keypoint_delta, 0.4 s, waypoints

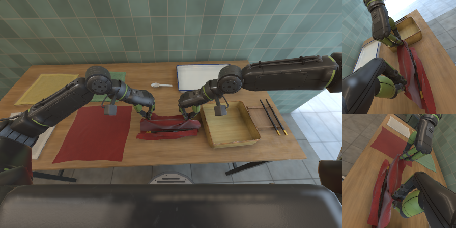R 65 447 275, 0 100 -7, -98 1 22, 0, tips 16 33 123, 23 44 124, 6 42 123, -10 43 56, -22 42 51. L -96 443 276, 3 100 -8, -95 1 -30, 0, tips 15 -40 124, 25 -47 125, 6 -42 123, -10 -43 56, -22 -41 51. Base. Head 0 57. Camera 576, 0 84 54, 100 0 0

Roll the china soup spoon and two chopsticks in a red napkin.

R503504481497500492497500492t503529487i494487493m498489492r500500500l501500500 L500504481502499491502499491t505466481i492516492m498512492r500500500l500500500 B500500500
